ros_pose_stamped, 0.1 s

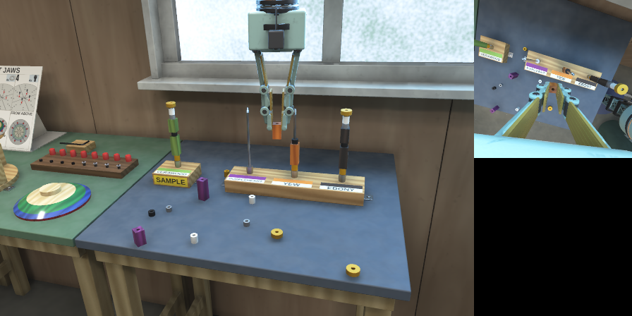R 734 -165 210, 1 0 -100, -99 -14 -1, 19. Base. Camera 562 721 515, 27 -87 -41, -96 -28 -5
pose: {position: {x: 0.7339, y: -0.1649, z: 0.2104}, orientation: {x: -0.756, y: 0.655, z: -0.004, w: 0.004}}
gripper: {position: 0.0192}
base: {forward: 0.0000, left: 0.0000, turn_left: 0.000}

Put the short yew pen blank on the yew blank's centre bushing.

pose: {position: {x: 0.7214, y: -0.1835, z: 0.2544}, orientation: {x: -0.726, y: 0.687, z: -0.001, w: -0.002}}
gripper: {position: 0.0117}
base: {forward: 0.0001, left: 0.0000, turn_left: 0.000}
